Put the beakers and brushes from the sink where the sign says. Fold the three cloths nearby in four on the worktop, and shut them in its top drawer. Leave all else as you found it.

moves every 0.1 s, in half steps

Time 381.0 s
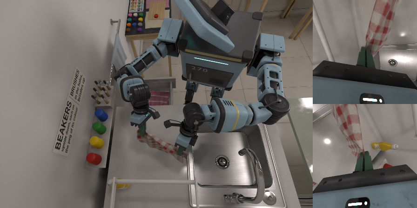C563 R472700308493583444460446426003e443698393 L512697287474584453540554574002e603666320

hold
hold
hold
hold
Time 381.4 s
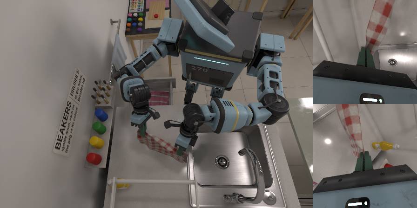C563 R472700309493583445459447426003e443699393 L513698287474585453540553574002e602666320

hold
B498499494
B492496481
B485493463
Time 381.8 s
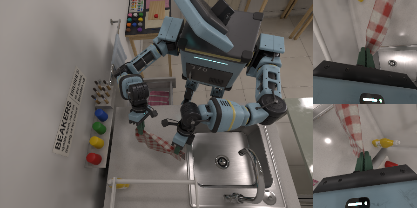C563 R470701311492583445458447426003e442699398 L510698288473585454542553574002e600666321

B478490448
R498496510498500498500 B474488438
B474488437
B476489442
